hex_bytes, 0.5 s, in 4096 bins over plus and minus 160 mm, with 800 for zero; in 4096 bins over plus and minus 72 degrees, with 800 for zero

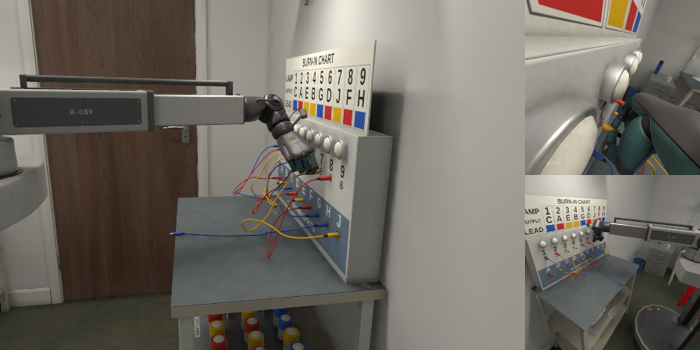R 146 250 1051, 40 91 11, 26 0 -97, 0, tips 19 38 104, 19 58 104, 7 32 70, -8 29 63, -17 31 56. Base. Camera 469, 1 23 97, 100 -2 0

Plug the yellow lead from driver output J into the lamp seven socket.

7FF80A7FC800800800FFF80C8577AD81F7AE7B0800800800800800800800800800800800800
